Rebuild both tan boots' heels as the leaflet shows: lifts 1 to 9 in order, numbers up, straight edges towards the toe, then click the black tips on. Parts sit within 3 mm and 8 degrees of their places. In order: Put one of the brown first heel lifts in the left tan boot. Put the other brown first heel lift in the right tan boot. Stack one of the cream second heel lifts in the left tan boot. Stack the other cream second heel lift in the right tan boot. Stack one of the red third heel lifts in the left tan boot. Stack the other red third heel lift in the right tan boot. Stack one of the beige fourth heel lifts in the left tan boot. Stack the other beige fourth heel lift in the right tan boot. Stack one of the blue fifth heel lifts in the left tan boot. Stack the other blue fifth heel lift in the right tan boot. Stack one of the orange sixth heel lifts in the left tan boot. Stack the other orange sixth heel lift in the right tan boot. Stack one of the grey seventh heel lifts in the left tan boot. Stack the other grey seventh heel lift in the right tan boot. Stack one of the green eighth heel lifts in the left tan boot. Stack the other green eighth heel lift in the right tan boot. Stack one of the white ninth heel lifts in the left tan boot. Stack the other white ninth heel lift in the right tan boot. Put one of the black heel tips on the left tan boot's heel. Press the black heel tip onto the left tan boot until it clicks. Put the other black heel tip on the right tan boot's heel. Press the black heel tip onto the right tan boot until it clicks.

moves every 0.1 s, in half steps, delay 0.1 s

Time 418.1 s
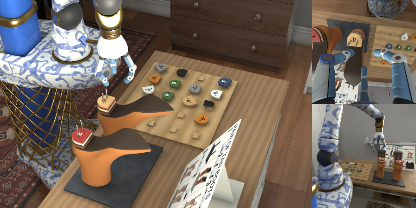C542 R468704511500600499569501572055t500464647i530517646m470518647e423618582

R604540577500466500500
R601548576501466498500
R594558575501464498500
R592566577501464498500
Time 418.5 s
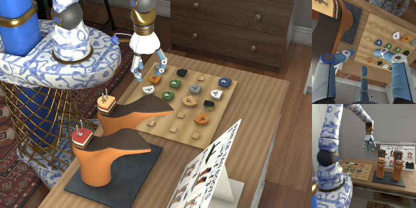C542 R490714527500600499548501588055t500464647i531517646m469518647e430620583

R587572577501466498500e592536486
R582576573501466498500
R579584572501468498500
R571590569501474498500
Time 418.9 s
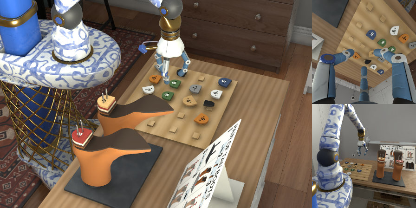C542 R509730543500600500525500597055t500464647i531517646m469518647e443624582

R562600564501482498500
R553602555501488498500
R539596539
R523580525
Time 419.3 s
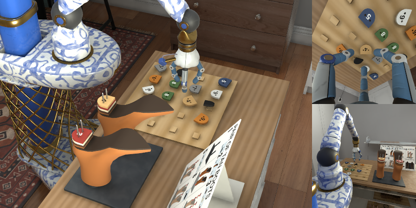C542 R521751555499600500515500599055t500464647i531517646m469518647e458634582

R509558512
R501538503
R498522499
R497512501
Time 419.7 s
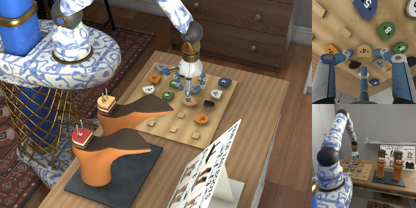C542 R522760556500600500515500599055t500464647i531517646m469518647e463638580

hold
hold
R496500499
hold
hold
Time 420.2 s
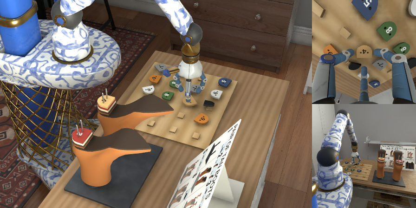C542 R522761556500600500515500599055t500464647i531517646m469518647e463638580

hold
R496522501
R496542501
R496546501
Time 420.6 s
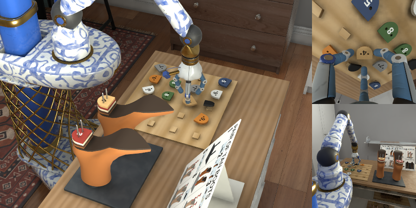C542 R522763556500600500515500599055t500464647i531517646m469518647e464639580

R497538501
R497522501
hold
hold
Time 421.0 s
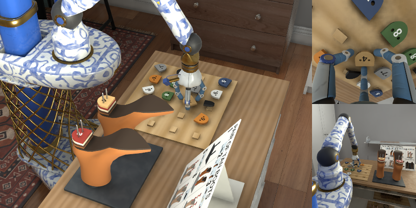C542 R522770556500600500515500599055t500464647i531517646m469518647e468643578

R496502501t500504500i498499500m502498500
R497504501t500506500i496498500m504497500
R497504501t500506500m504497500
Rt500506500i496498500m505498500
Ri496498500m505498500
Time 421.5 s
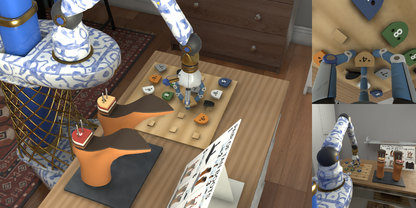C542 R522770556500600500515500599046t500470647i528516646m473515647e468644578

R497496501t500502500i499500500m502499500
R496478501500502500500t500507497i492495497m508495496
R496454501500504500500t500513495i484491494m516490493
R494424498500506500500t500516493i480489491m520488490e491486514
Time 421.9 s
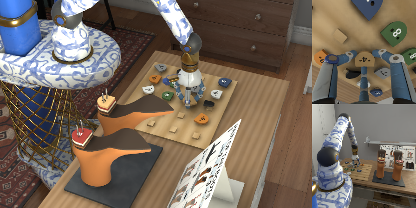C542 R522769556500600500516500599043t500472647i527515647m474515647e467642579

R491400495500510500500t500515494m519489491
R483382488500514500500
R476376479500518500500
R468376470500522500500
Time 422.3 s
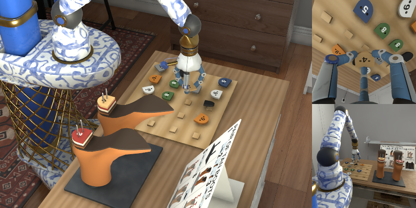C542 R521749555501600500523500597041t500474646i526515646m475515646e457632583

R460382463499522502500
R450388451499522502500
R442396442502524501500
R433408432502524501500
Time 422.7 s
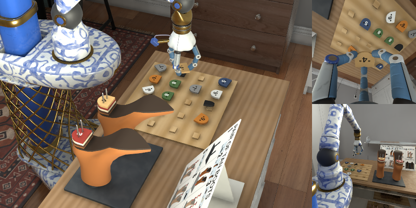C542 R512720545501600500540500592041t500474646i526515646m475515646e439622585

R426420426499524502500
R418432418499524502500
R416446413500524500500
R412458408500524500500
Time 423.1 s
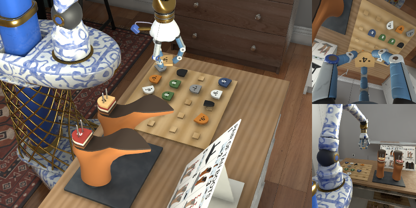C542 R498705531501600500553500585041t500474646i526515646m475515646e432620585

R409468409499522502500
R408478406499522502500
R408488404499522502500
R407498404500522500500
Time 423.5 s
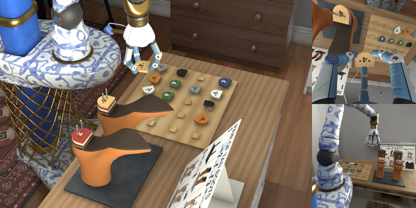C542 R477697509501600500569499573041t500474646i526515646m475515646e428620578

R408504406500520500500
R408512406499516502500
R409520409497512501500e533542423
R411528409497508501500
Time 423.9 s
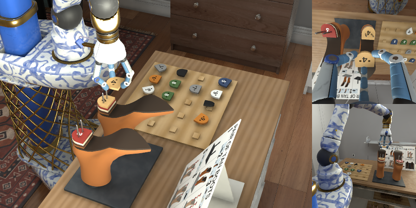C542 R460698491501600501577499564041t500474646i526515646m475515646e429623570

R417532416497506501500i481491492
R431536429
R446534447
R467524467
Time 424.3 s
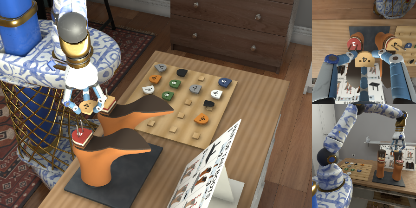C542 R443704473500600501580499560041t500474646i525515646m475515646e429630556

R479518482
R488512492
R493508495
hold
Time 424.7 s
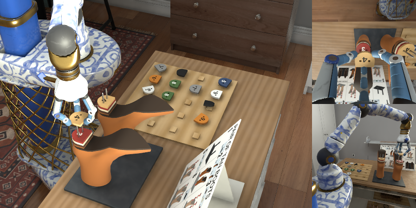C542 R438708468500600500580500560041t500474646i525515646m475515646e428633551

R496502501
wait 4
R497502503
hold
hold
hold
R497504501
R496506499
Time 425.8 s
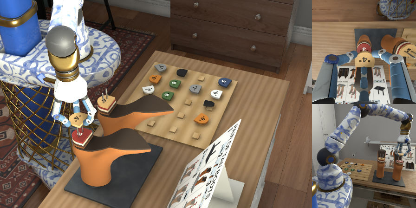C542 R438708467500600500580500560041t500474646i525515646m475515646e428633551

R496510499500498500500
R497510501
R497510501
R497508501
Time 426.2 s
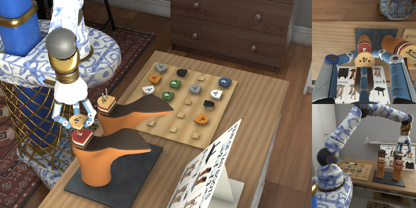C542 R438710467500600500579500561041t500474646i525515646m475515646e428633550

hold
hold
R497502501
hold
R496506501
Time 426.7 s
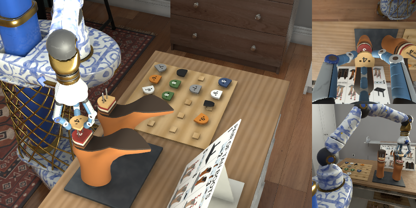C542 R438711467500600500579500561041t500474646i525515646m475515646e428633550

R496520501
R497536501
R497546501
R497544501
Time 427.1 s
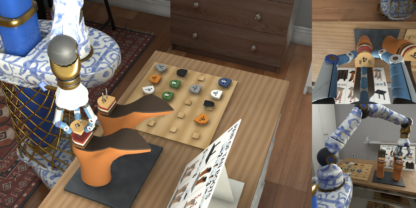C542 R438717467500600500579500561041t500474646i525515646m475515646e429635549

R497532501
R497518501
R497508501
R497504503
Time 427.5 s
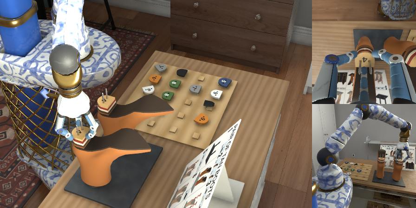C542 R438722467500600500579500561041t500474646i525515646m475515646e429635548

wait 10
Rt500513495i480490491
hold
hold
Ri482491493m518491493
R497500501t500506498i492496497m508496497
Rt500499500i500500501m500500501
Ri501500500m499500500
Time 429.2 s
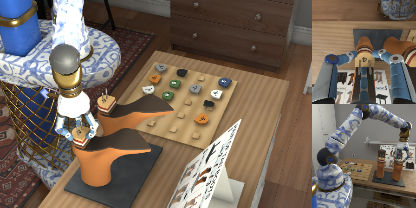C542 R438721467500600500579500561043t500473646i526515646m474515647e429635548

Rt500498500i501501500m499500500
R497498501i501501499m499501499
R497480501t500496500i503502500m497502500
R497456501t500495500i504502500m497502500
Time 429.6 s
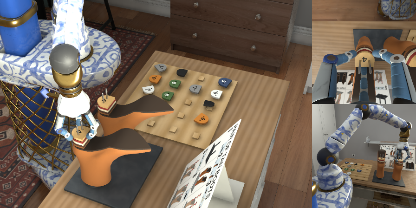C542 R438720467500600500579500561048t500470647i528517646m472516646e429635549

R499428504i503501500
R504410512t500497500i501500500
R526412535
R548430557
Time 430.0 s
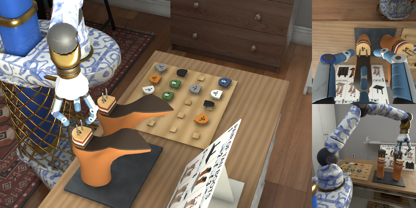C542 R439704469500600499579500561054t500465647i531518646m470517647e427632552

R566456578
R574482592
R576504599
R576520599e528488546
